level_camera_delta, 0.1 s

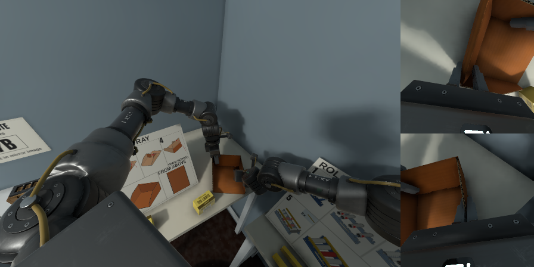R 207 581 434, 5 73 69, 100 -1 -6, 3. L 89 567 513, 20 98 -1, -1 -1 -100, 25. Base. Head 38 38. Camera 607, 0 61 79, 100 0 0

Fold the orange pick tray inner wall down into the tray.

R496503501499498501498 L506507506501504499490 B500500500
